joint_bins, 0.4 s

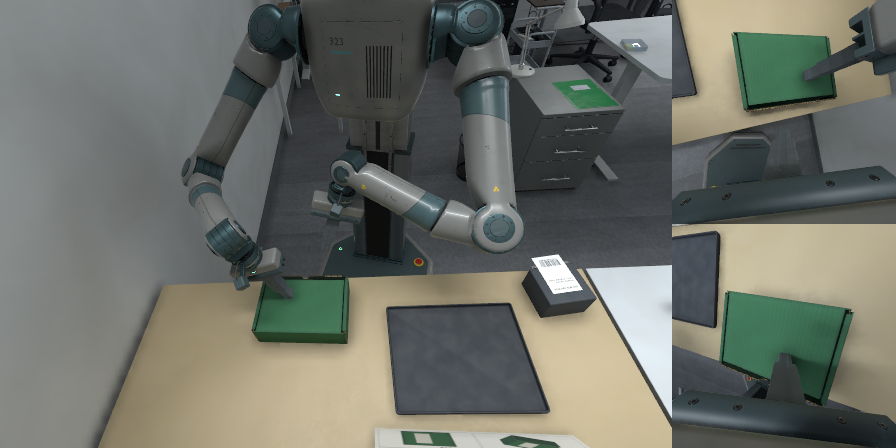R joints 36 32 -48 102 64 -91 34, 532 -128 92, -9 33 -94, 25 -91 -34, 0. L joints 52 18 -87 129 39 -93 117, 393 -56 144, 21 -27 -94, 20 -93 31, 0. Torso joints 845. Base. Camera 924 197 883, -62 -25 -74, -28 96 -9

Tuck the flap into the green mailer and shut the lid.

136 130 132 140 137 115 139 0 128 128 128 128 128 128 128 0 128 128 128 128
